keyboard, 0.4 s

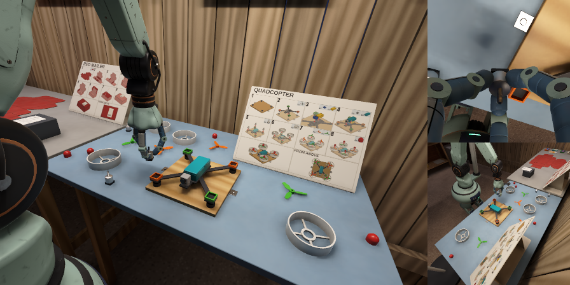R -179 310 530, 0 100 1, 86 0 -50, 16, tips 0 -15 146, 14 8 146, -14 8 146. Base. Camera 406, 3 45 90, 100 -7 0

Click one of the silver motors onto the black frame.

> d75 r4 s55 e8 x15
